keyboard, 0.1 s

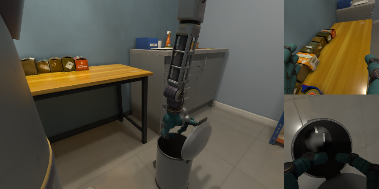R 224 548 674, 19 94 27, 89 -28 35, 21, tips 0 -26 208, 37 160 210, 0 23 211, -37 164 207. L -756 -79 557, 34 35 87, 85 29 -45, 202, tips 0 120 232, 37 -117 234, 0 -117 234, -37 -117 234. Camera 967, 0 37 93, 100 0 0

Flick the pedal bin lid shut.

R> d3 r12 s3 z17 thumb 0 -1 0 middle 0 2 0
